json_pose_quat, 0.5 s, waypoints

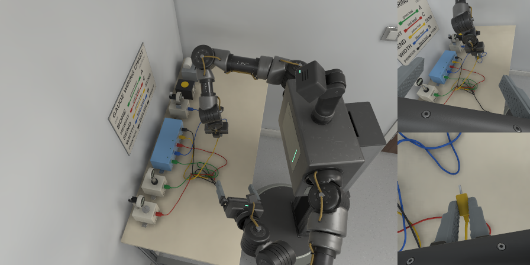R 391 -259 944, -9 -23 -97, -99 14 6, 15. L 359 191 1330, 17 -92 -36, -91 0 -43, 110. Base. Camera 415 605 2345, 5 -53 -85, -100 4 -8
{"right": {"position": [0.391, -0.259, 0.944], "rotation": [0.110, 0.654, -0.746, 0.056], "gripper": 0.015}, "left": {"position": [0.359, 0.191, 1.330], "rotation": [0.249, 0.493, -0.662, 0.506], "gripper": 0.110}, "base": [0.000, 0.000, 0.000]}

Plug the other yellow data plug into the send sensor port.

{"right": {"position": [0.412, -0.409, 0.945], "rotation": [0.044, 0.844, -0.524, 0.109], "gripper": 0.000}}
